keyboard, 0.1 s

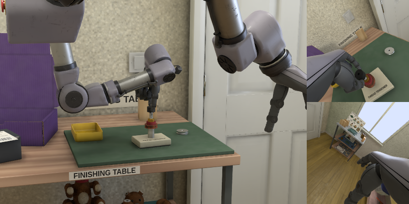R 299 253 997, 0 100 0, 96 0 28, 96, tips 15 -12 123, 26 105 124, 5 106 125, -16 106 122, -40 102 103. L -8 371 1716, -1 100 2, 33 2 -94, 16, tips 14 -26 124, 22 -69 126, 5 -45 63, -12 -42 56, -28 -39 51. Base. Camera 524, 0 20 98, 100 0 0

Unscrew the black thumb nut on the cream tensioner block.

L> w1 e9 z2 thumb 0 2 0 index 0 -3 0
